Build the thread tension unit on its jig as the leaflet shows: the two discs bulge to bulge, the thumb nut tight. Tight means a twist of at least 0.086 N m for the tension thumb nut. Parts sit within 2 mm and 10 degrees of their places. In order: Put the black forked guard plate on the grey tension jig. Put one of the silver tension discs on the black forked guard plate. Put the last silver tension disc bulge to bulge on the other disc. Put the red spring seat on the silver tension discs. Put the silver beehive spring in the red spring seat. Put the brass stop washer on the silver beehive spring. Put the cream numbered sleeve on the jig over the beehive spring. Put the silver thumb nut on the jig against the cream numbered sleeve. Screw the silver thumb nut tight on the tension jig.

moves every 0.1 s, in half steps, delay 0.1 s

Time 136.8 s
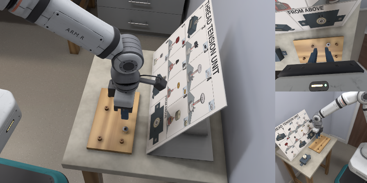C551 R499667358500600501490501400026e425554346

R500524478
R499516493
R500508500
hold
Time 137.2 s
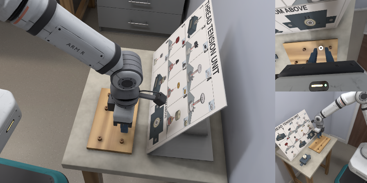C551 R499672352500600500490500400026e427555344

hold
hold
R500508500
R500516500
R500522500
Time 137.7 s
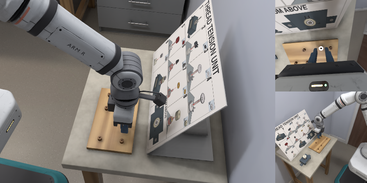C551 R499673352500600500490500400026e428555344

R500522500
R500518500
R500512500
hold
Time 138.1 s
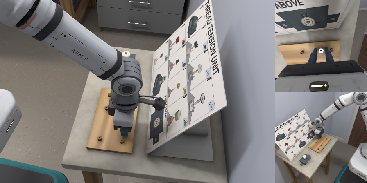C551 R499677352500600500490500400026e430557344

hold
R500500500500500500474
hold
hold
hold
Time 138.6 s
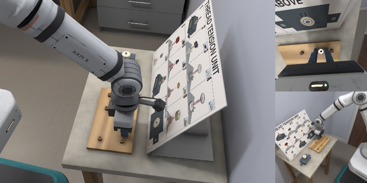C551 R499678352500600500490500400020e431557344

hold
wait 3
R500492500
R499482502500498500500
R499468502500484500500
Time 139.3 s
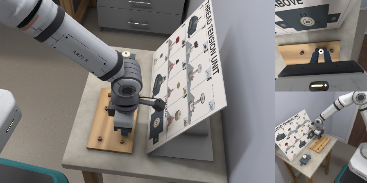C551 R499678352500600500490500400017e430557344

R498456508500466500500
R500450527500436500500
R497452550498410499500
R498464575498398499500
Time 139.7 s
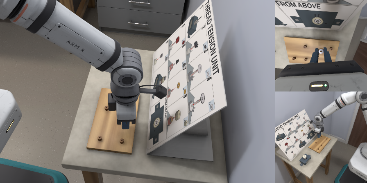C551 R499669354500600500515500401017e426554345

R498478593500394500500
R497488599500394500500
R497488599500394500500
R496486601500394500500
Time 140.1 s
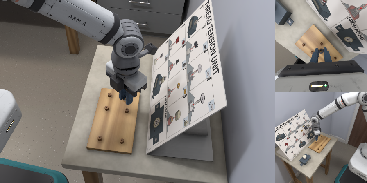C551 R499664372500600500579500439017e424554351

R498486602500394500500
R496488601500394500500
R497488599502394501500
R498486597502394501500
